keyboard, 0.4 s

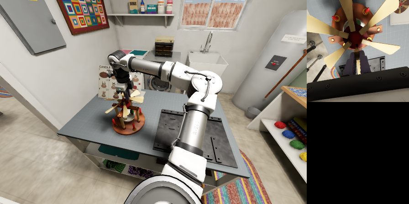R -149 379 471, 2 100 7, 19 -7 98, 11. Base. Camera 1441, 0 66 75, 100 0 0

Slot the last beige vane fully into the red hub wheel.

> a2 w1 x11
